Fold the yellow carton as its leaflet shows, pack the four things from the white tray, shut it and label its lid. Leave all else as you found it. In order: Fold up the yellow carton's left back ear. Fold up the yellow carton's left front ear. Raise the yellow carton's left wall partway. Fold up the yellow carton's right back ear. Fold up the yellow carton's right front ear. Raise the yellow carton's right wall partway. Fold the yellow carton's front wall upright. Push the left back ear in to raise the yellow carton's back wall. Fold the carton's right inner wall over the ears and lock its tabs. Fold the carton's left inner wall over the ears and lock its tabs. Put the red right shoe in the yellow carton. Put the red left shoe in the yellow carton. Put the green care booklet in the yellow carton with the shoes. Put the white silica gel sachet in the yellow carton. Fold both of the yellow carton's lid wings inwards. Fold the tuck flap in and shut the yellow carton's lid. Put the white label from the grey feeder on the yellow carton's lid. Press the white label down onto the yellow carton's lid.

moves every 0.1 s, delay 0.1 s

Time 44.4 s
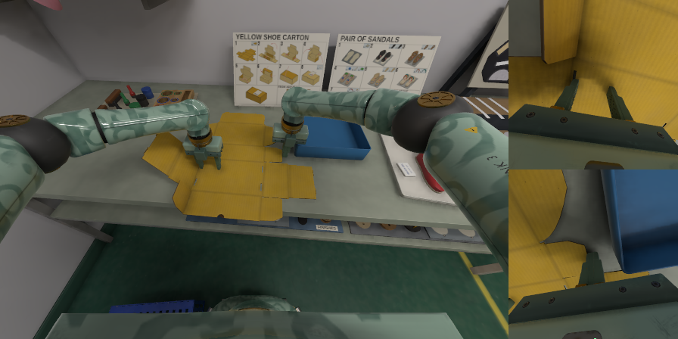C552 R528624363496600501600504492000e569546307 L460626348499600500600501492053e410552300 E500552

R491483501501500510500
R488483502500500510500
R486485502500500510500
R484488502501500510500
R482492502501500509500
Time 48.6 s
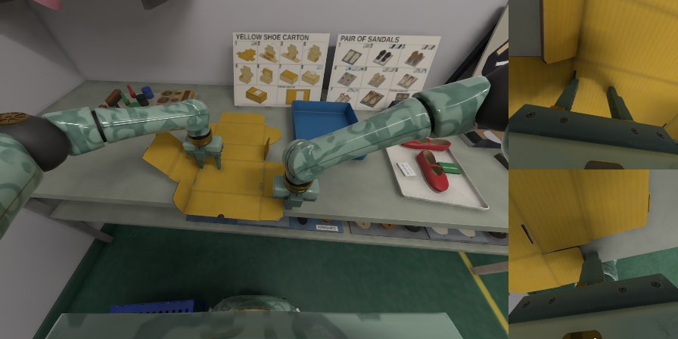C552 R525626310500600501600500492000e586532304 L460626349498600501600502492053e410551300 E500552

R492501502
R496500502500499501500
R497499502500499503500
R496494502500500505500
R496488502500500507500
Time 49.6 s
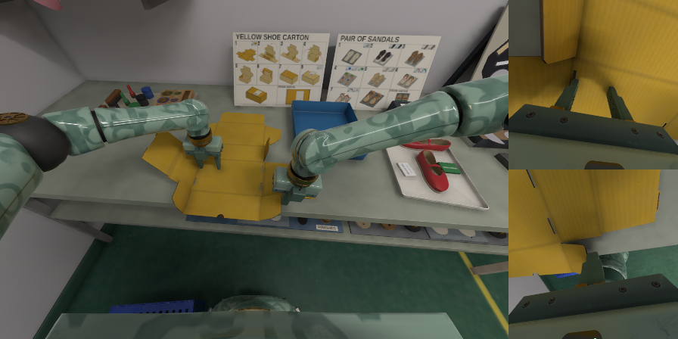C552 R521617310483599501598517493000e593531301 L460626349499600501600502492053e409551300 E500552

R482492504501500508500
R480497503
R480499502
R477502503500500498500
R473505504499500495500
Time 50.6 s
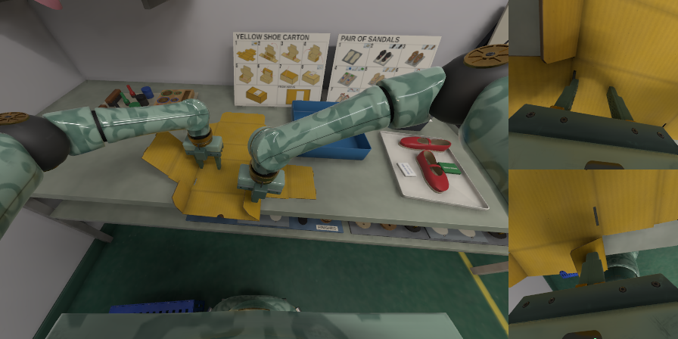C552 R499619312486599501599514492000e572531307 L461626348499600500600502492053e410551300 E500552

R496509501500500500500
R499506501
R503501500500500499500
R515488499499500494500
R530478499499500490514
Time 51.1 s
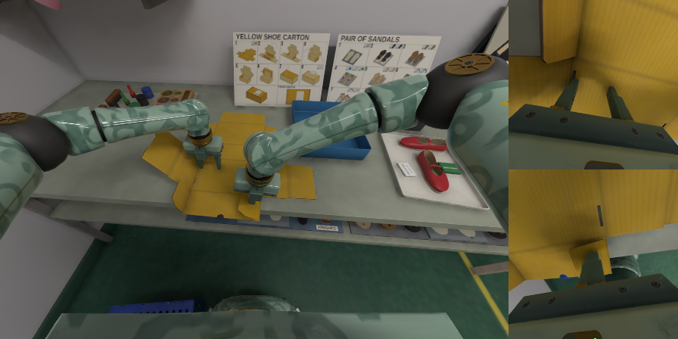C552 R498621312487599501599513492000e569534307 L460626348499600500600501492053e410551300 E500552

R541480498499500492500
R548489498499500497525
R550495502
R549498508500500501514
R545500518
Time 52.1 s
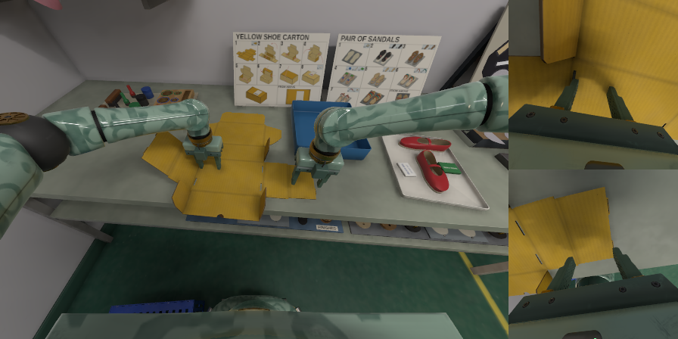C552 R541616327494600501600506492070e601529296 L460626348499600500600501492053e410551300 E500552

R505523517
R501514507
R499508502
R499507500
R499506501
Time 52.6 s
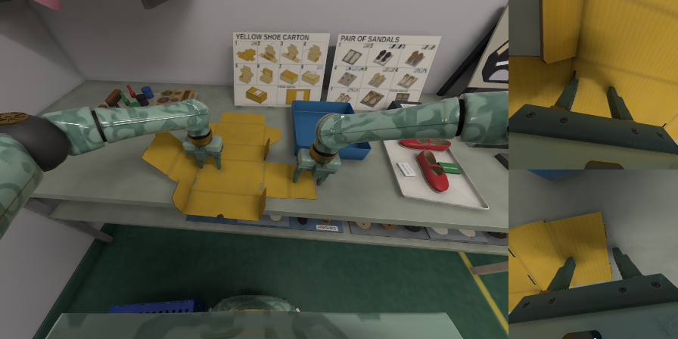C552 R543625333493600501599507492070e601537297 L460626349499600501600501492053e410551300 E500552

hold
hold
R495503501
R491501501
R489500501
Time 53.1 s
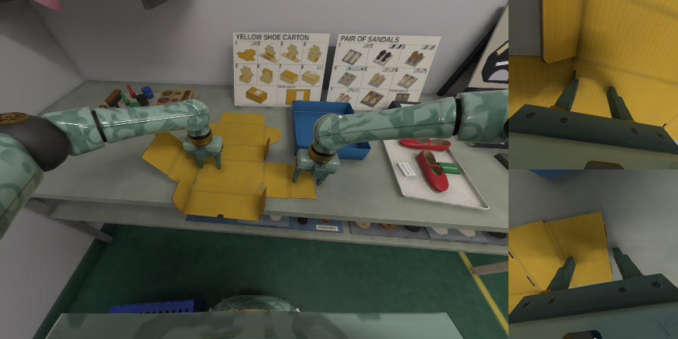C552 R543625333495600501600505492070e600536298 L460626349499600501600502492053e410551300 E500552

R491500501
hold
R496498500
R495494500
R495489500500499501500
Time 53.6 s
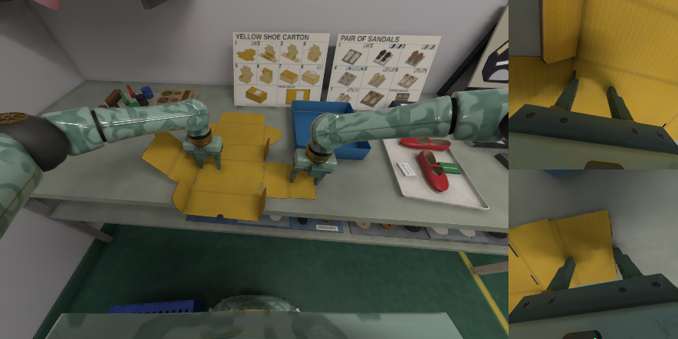C552 R541624333494600501600506492070e598536298 L460626348498600500600502492053e410551300 E500552

R493486501500499499500
R492485501500500497500
R490485502500500497500
R488485502499500497500
R486485502499500497500
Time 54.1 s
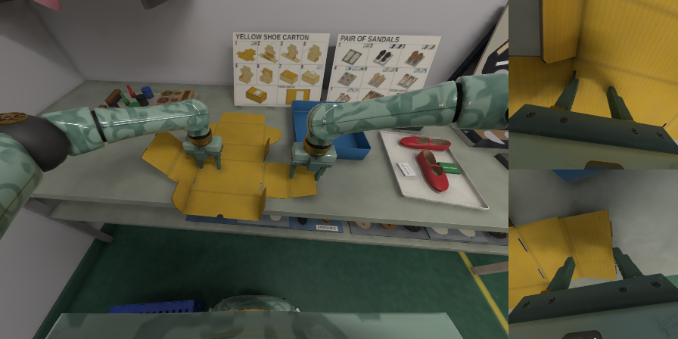C552 R539617333499600500600501492071e596531299 L460626348498600501600502492053e410551300 E500552

R484486502500499496500
R482488502500499497500
R482491502500500497500
R482493502500500498500
R483496502
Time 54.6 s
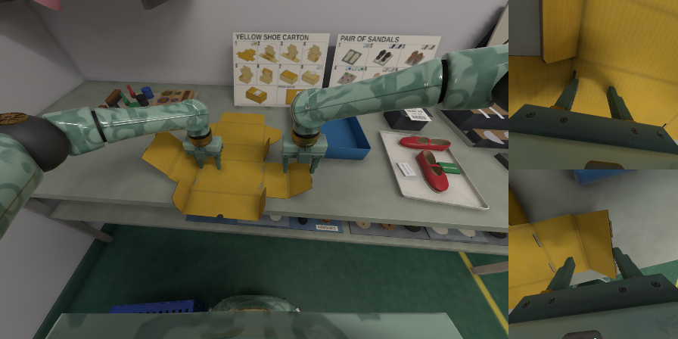C552 R533610334509600500599491492071e587525302 L460626349498600501600502492053e410551300 E500552

R488499501500499501500
hold
hold
hold
R515509499500500510500
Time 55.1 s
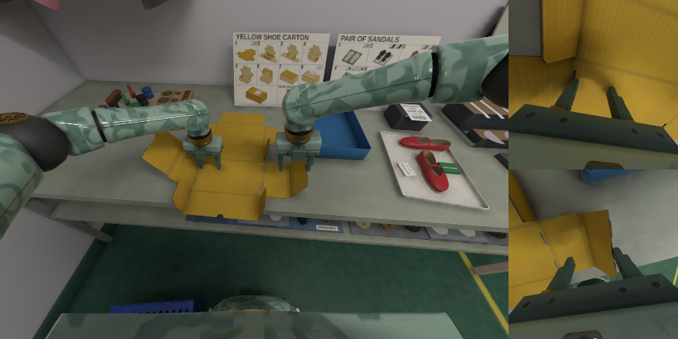C552 R530608334511599500599489492071e582523303 L460626349499600501600502492053e410551300 E500552

R532515497501500518500e561519478
R535524497502500522500e564527473
R523528498502500521496e550532474
R509525500501500519500
R501515501501500519490
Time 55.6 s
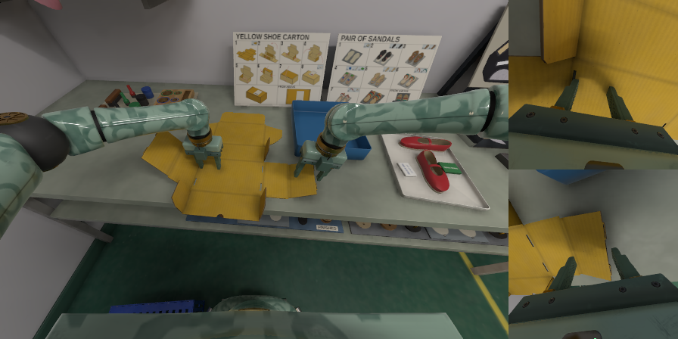C552 R543618332481598502598519493066e605533294 L460625348499600500600501492052e410551300 E500552

R496504501501500519500
R494497501502500520488
R492491501502500520500
R490488501501500519482
R486485502501500518500
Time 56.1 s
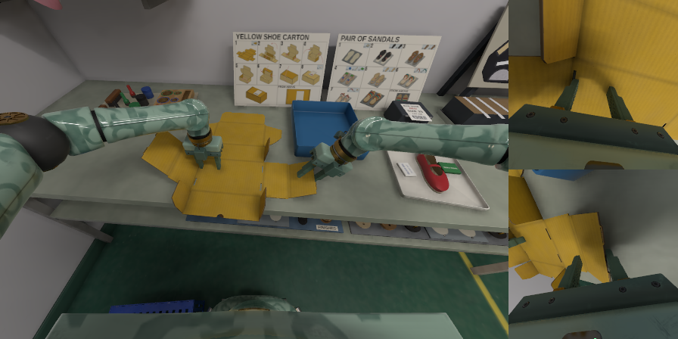C552 R540618333448586504585552494030e617545284 L460625348498600500600502492053e410551300 E500552

R483487503501501516486
R487498502
R491509501500500500488
R495508501500499496500
R495497501500500495500
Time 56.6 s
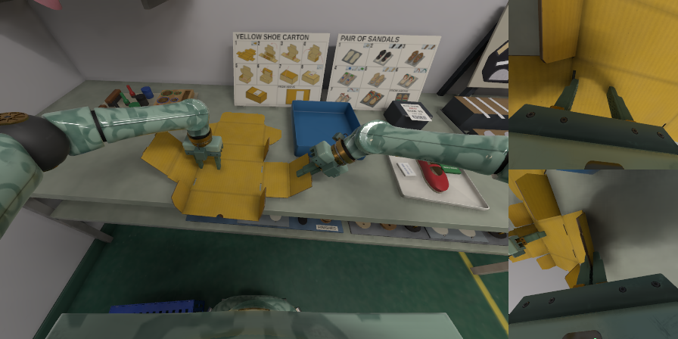C552 R535616333436577505577564494002e618550282 L460626348498600500600502492053e409551300 E500552

R492483501499499492500
R486473502499499488500e485469517
R478467502499499485500e475461524
R470466503499499483500
R463471504499499483500
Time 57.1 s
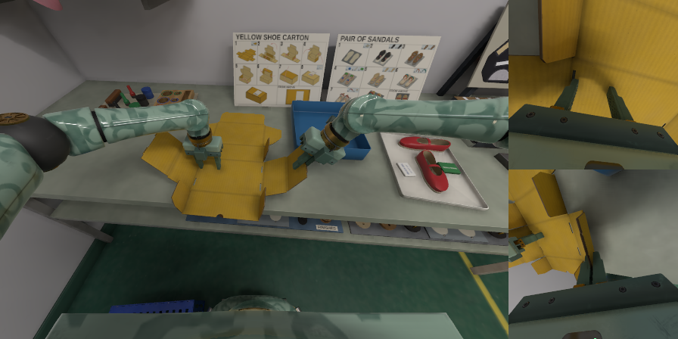C552 R530604334455589503589545492002e612537289 L460626349498600501600502492053e410551300 E500552

R458476504499499483500
R455485505500499482500
R454493505500499481500
R456501504500499481500
R458507504500499481500
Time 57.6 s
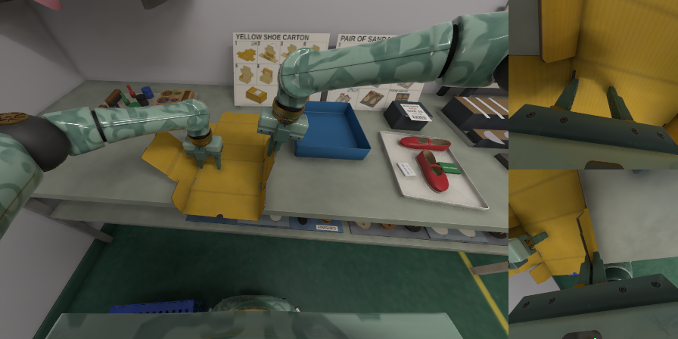C552 R509593335486599499599514492002e582520302 L460626349498600501600502492053e410551300 E500552

R464512504501499481500
R471514503501499483500
R483511502502498488500
R493508501502498493500
hold
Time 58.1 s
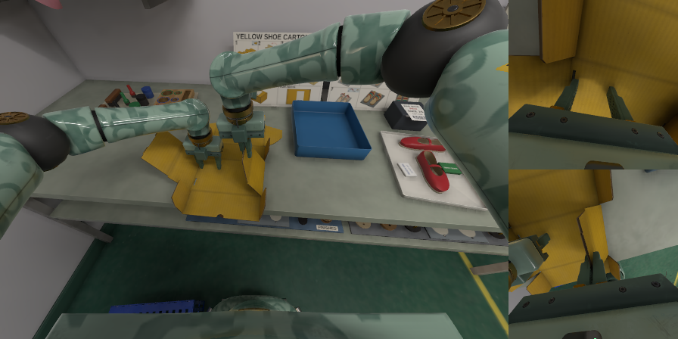C552 R494597336512599497599488492002e549520304 L461625348499600500600501492053e410551300 E500552

R503503500503499500512
R512498499503499506500
R523491498503499512528
R530483500503499516500
R533480499503499518512
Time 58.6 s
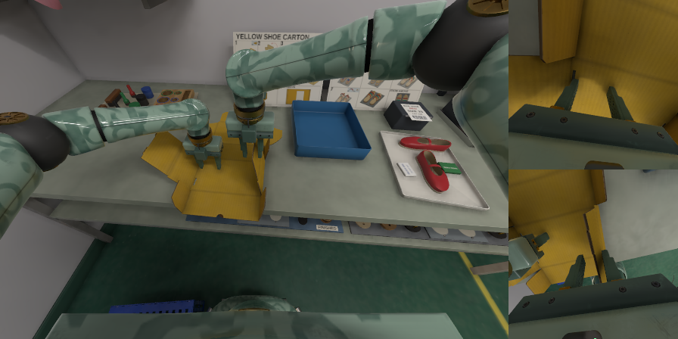C552 R500594335501600499600499492032e558518305 L460625348499600500600501492053e410551300 E500552

R537476498502500519500
R538474496501500518500
R524476487500500511500
R507481477500499504500
R496491470500495499500
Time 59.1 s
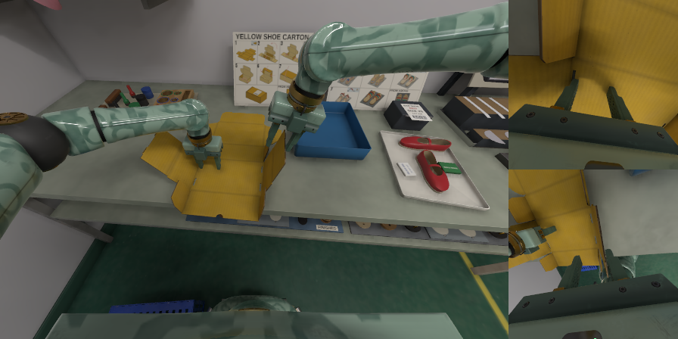C552 R515582331474596503596526494044e591516298 L460625348499600500600502492053e409551300 E500552

R495501467502489496500
R496509466504482494500
R496512467505477493503
R495513468505474492500
R494514469505473492503
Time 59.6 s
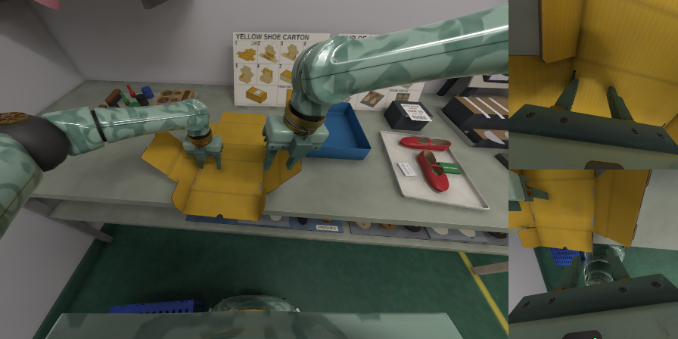C552 R513584314481598503596518522047e593513296 L460625348499600500600501492053e410551300 E500552

R490517472505473493500
R486520478506474493504
R480523486506474493500
R477524493506474493503
R475524500506474493500
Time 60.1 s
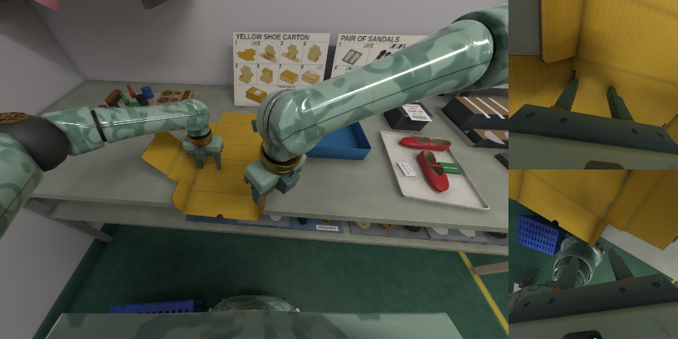C552 R506594302492599508575501566057e581514301 L460625348499600501600502492053e410551300 E500552

R474524503506474493503
R474524505506474493500
R475525505506474493500
R478527504506473493500
R482530504506474493500
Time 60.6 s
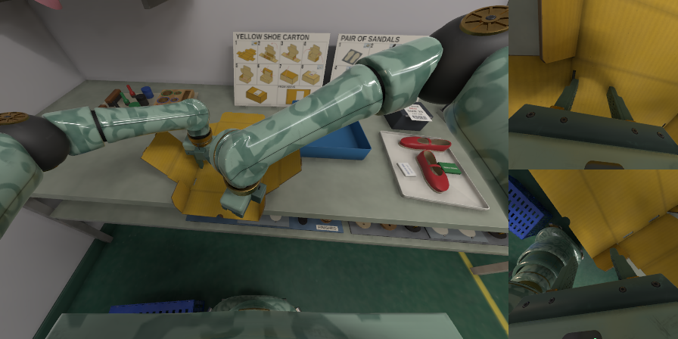C552 R493607303500599517536484592060e560523306 L460625348498600500600502492053e410551300 E500552

R490533503505479494500
R496532502504485496500
R499521501502492499500
R500508501
hold
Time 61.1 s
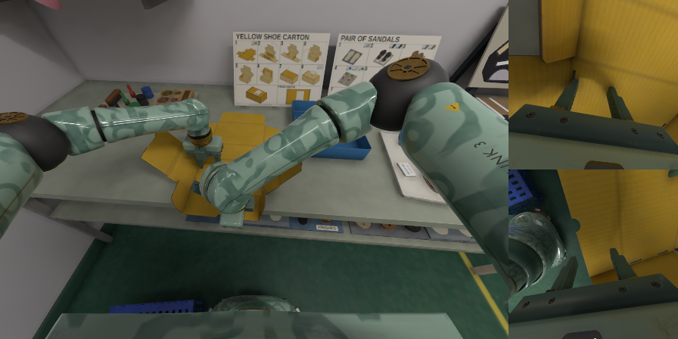C552 R489620303502597524507476597060e551535307 L460625348499600500600501492053e410551300 E500552

hold
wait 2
R500501502
hold
R500501502
hold
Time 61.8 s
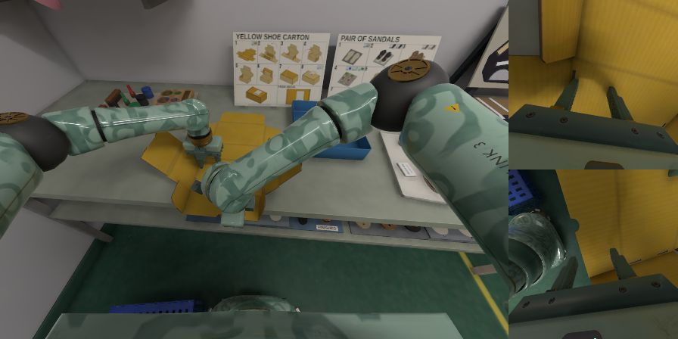C552 R489621304501597524507476597060e551535307 L460625348499600500600501492053e410551300 E500552

hold
hold
R498508502507501499500
R497514503514501498500
R497513504517501498500
R499508505517500499494e478504495
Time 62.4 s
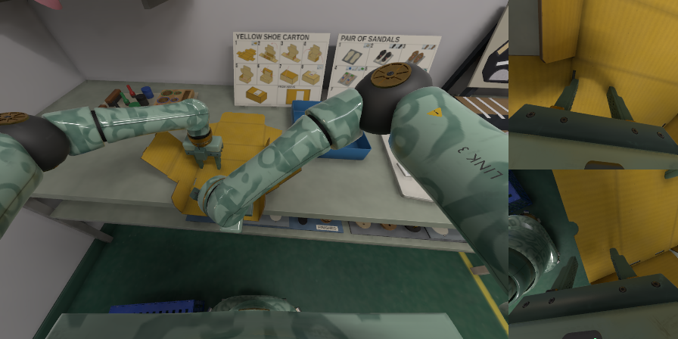C552 R488624305503593536508464593060e547536307 L461625348499600500600501492053e410551300 E500552

R500502505517500499500e483507496
R500496504516500499500e485509496
R500489505515500498500e491507498
R501484507512500498496e496504499
R501480509507500499500e507502502
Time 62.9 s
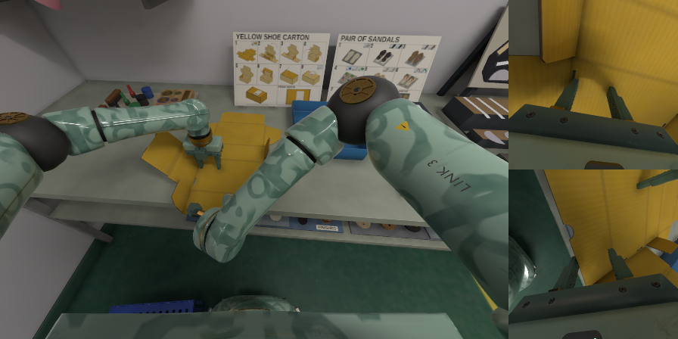C552 R488623307505579561507439579050e538539305 L460625349499600501600502492053e410551300 E500552

R500478512502500500494e515500504
R501480515495500500500e524498506
R501484518489500501488
R501491521485500502500
R501498521482500502488
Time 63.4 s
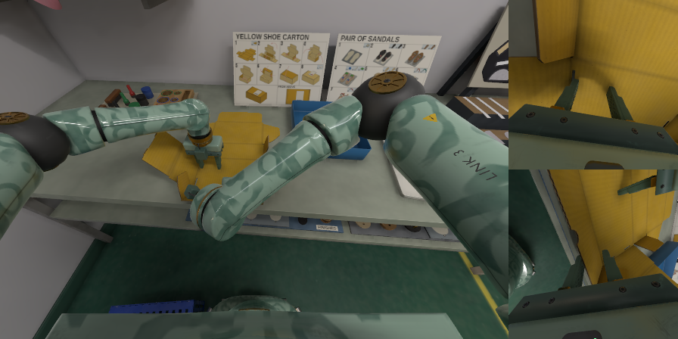C552 R489613312505583555507445583034e546539307 L461625349499600501600502492052e410551300 E500552

R501505519480500502500
R501509517480500502492
R500512514480500503500
R500514511479500503495
R500513507480501502500
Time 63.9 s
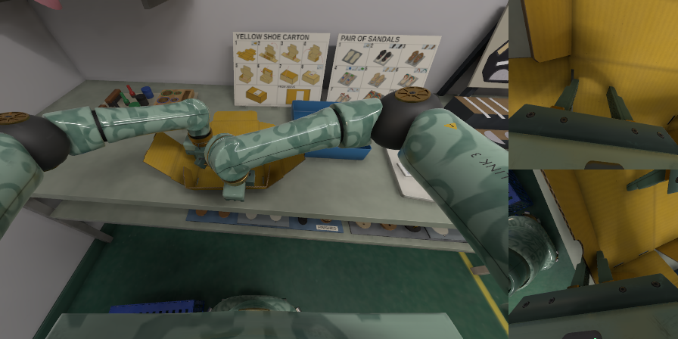C552 R489616320502597524508476597012e558545308 L461625349499600501600501492052e410551300 E500552

R500516502480501502500
R500518497485501502500
R500520494490501501493
R500519493493501501493
R501517491
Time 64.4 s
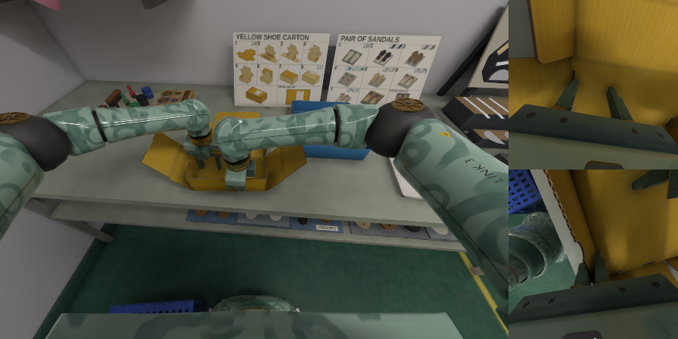C552 R489619322501600505507495600007e559549308 L461625348499600501600501492052e410551300 E500552

hold
hold
R500506495496501500500
hold
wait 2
R501506499496497500500
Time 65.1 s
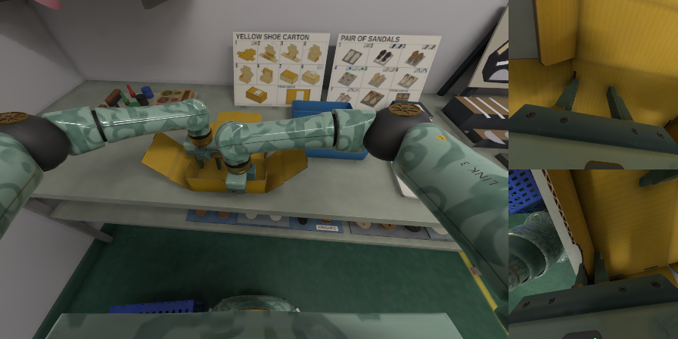C552 R489621321500600504508496600006e559551307 L461625348499600500600501492052e410551300 E500552

R501508502496495500500 L499508500
R501510502496496500500 L499503500
R500511501497499501495 L499496501
R499511500 L499489502500503499500
R500509499 L500483502500506499500
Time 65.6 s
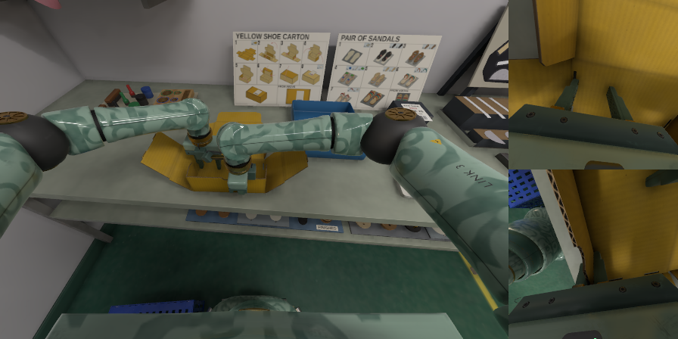C552 R490624322500600502502498600003e559553306 L461625348499600500600501492053e410551300 E500552

R500510499 L500483502499511500500
L499484503499516501500
L500485504499519501500
L499485504499520501507
L498485506499520501500
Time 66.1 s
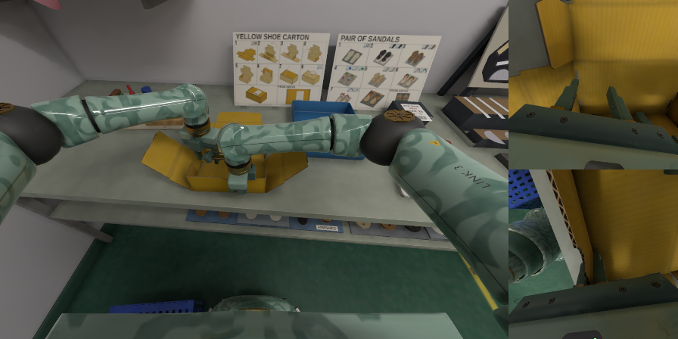C552 R489624322500600502503498600002e559554307 L460616349498600499595501470053e410547300 E500552

L497486508499519501517
L496487509499519502500
L496489511499519502527
L494491512500519501500
L493493513500519501510
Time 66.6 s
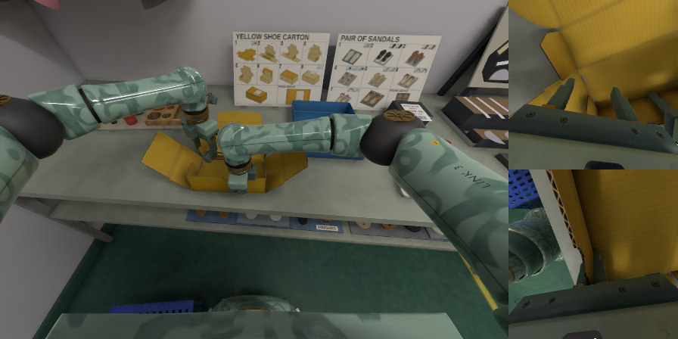C552 R489624322500600502503498600002e559554307 L459609353495600498579503439080e412545302 E500552

L493494514499519501500
L494495515499519501510
L493496516500519501500
L492497516500520502508
L492499516500520502500
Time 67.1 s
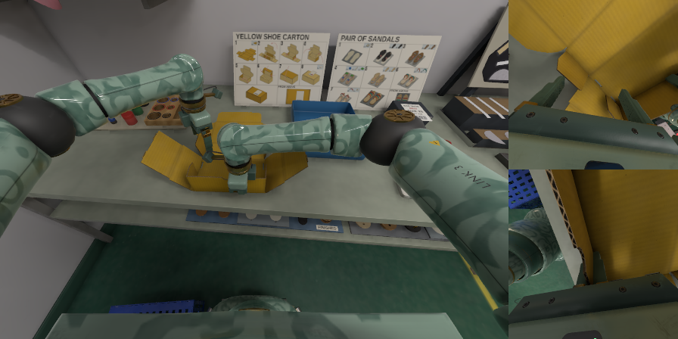C552 R489624322500600502503498600002e559554307 L455606360493600498553503415100e416545303 E500552

L492502515499519502500
L494507513499519501500
L495512510500518501500
L497515507500513501500
L498516504500507501500
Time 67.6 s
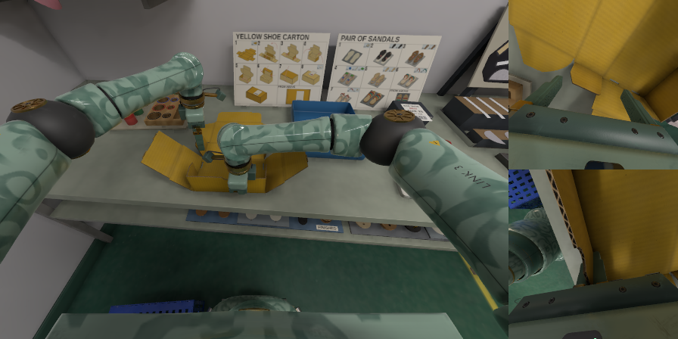C552 R489624322500600501503499600002e559554307 L452608367490599499521501402108e421548304 E500552

L499517502
L500517501
L500517501
L499516501
L499510501
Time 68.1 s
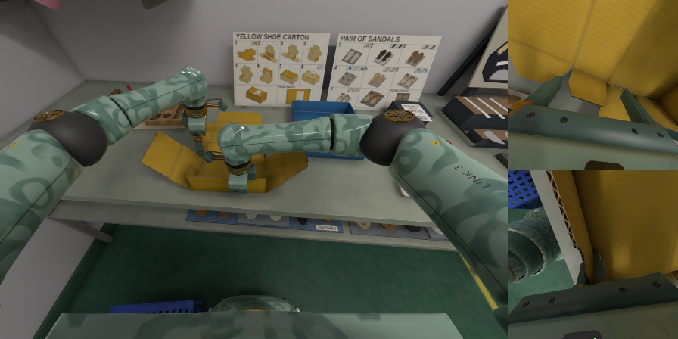C552 R489624322500600501503499600002e559554307 L452616367489599500515501401108e423553304 E500552

hold
L500501500
hold
L500501500
L502500496
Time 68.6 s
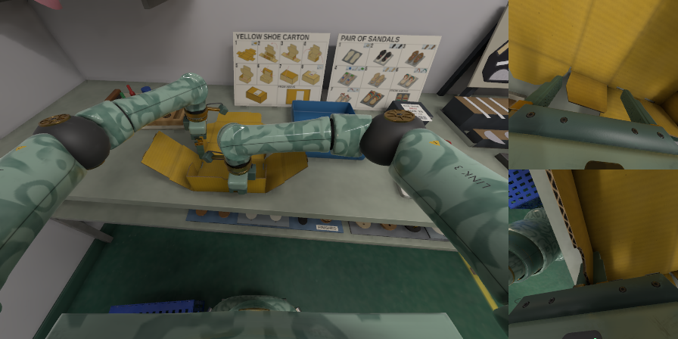C552 R489624322500600501503499600002e559554307 L452618367489599500515502401108e424554304 E500552

L503500490e489496498
L501497488500501499500
L499494489500502498500
L497491488499504498497
R500510500 L496488488498505497500
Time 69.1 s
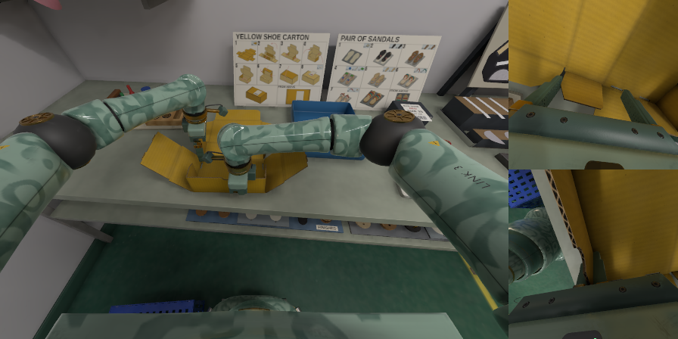C552 R489624322500600501501499600002e559554307 L452617364490599501514503401109e418553303 E500552

R500510501499502500500 L496487488497506496493
R500510501 L496488487498506496483
L496489487498507496500
L496492486497506496489
L496493486497505497500
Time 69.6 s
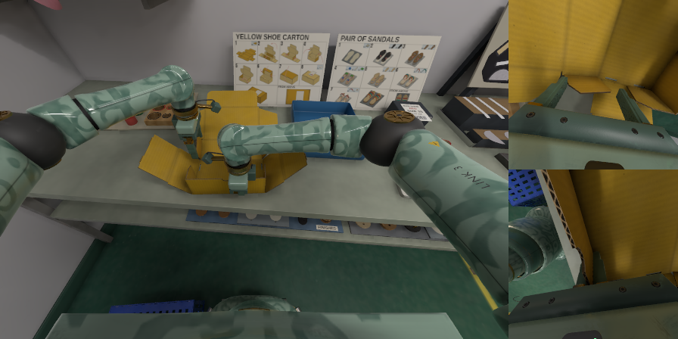C552 R489624322500600500500500600003e559554307 L450610358496600502504502400091e408550299 E500552

L497496484497505498490
L498499484
L499501484497501499500
L499503489
hold
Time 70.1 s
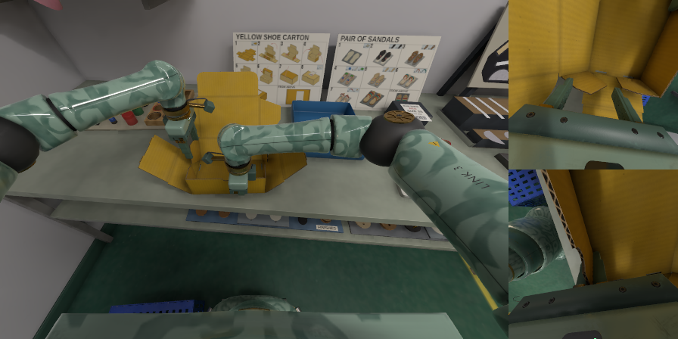C552 R489624322500600500500500600003e559554307 L449605352499600502497502400072e401548296 E500552

hold
hold
L503505490497498500497
L505505482497497500500
L505506479497499500500
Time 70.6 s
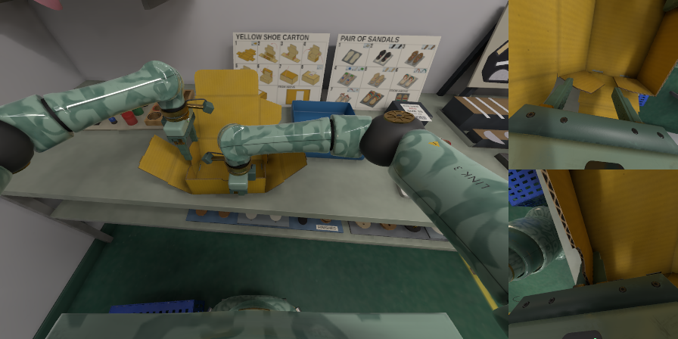C552 R489624322500600500500500600003e559554307 L449605350500600502499502400070e399548295 E500552

L503508482497502500500
L501510483498503500500
L500510485498503500500
L499509490
L500507497497502499500
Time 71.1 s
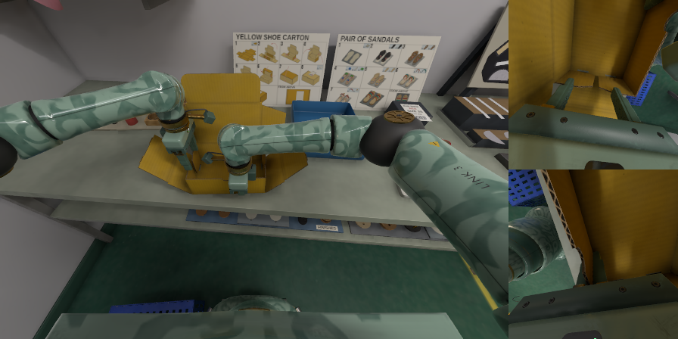C552 R489624322500600500500499600003e559554307 L451606341499600502497502400069e395548293 E500552

hold
L500507498
L500507498498500500500
R500509502499503500517
R500501502
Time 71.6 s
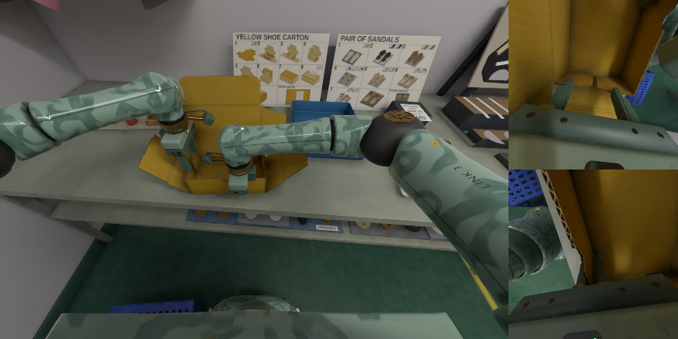C552 R489624322500600501500499600003e559554307 L451606340500600502496502400068e395548292 E500552

R499487503
R499467502
R500450501
R504444501498503501500
R509446502496507503505
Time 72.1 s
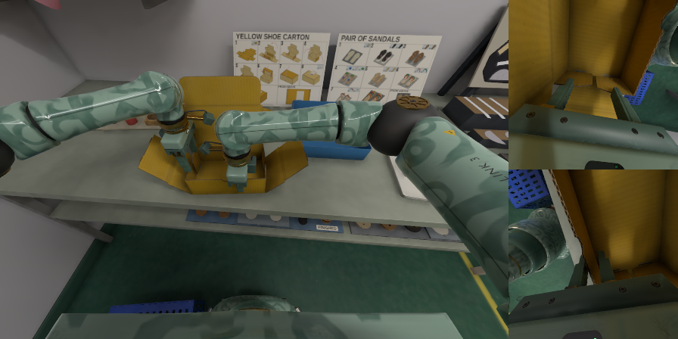C552 R489613322500600501502499600020e560546307 L451606339500600501496501400069e395548292 E500552

R522454504492516507500
R534463506488525511506
R543470508486531514500
R546475509485532515507
R547477510485532515500
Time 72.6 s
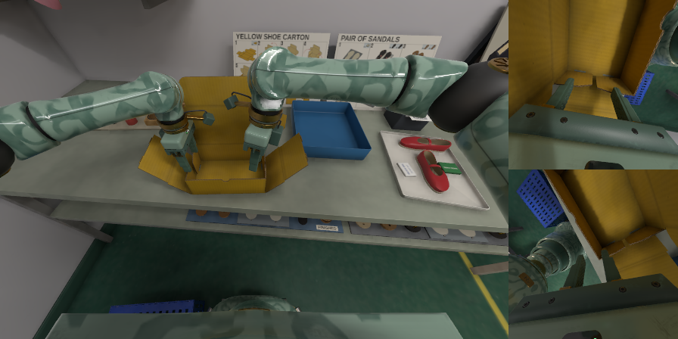C552 R502590324483598489533516593031e580535305 L451606339500600501496501400069e395548292 E500552

R548479511485531514506
R549485513485531514500
R549494514485531514500
R549504515485531514500
R548512516486530514500
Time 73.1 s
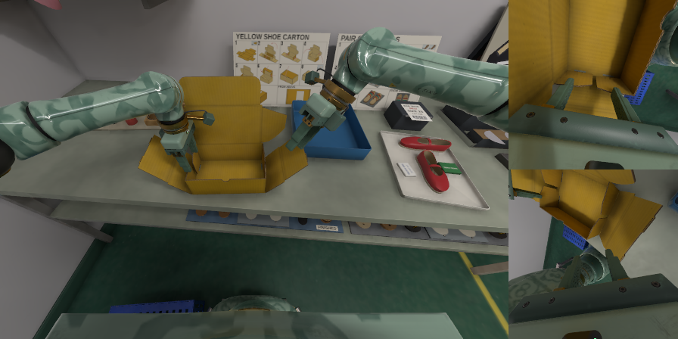C552 R528581330450585483567550554044e609538291 L451606339500600501496501400069e395548292 E500552

R543522517486530514500
R535532518487529513503
R521544516491520509500
R507550513496509504500
R490542508499503501500
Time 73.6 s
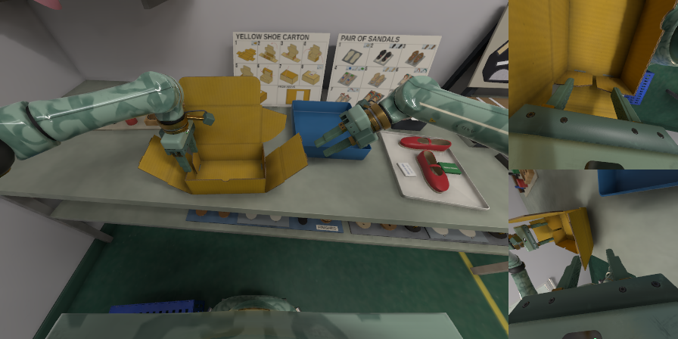C552 R547594339426567497567574505047e622549278 L451606339500600501496501400069e395548292 E500552

R477530503
R468521499e487508513
R467517499
R478510499
hold
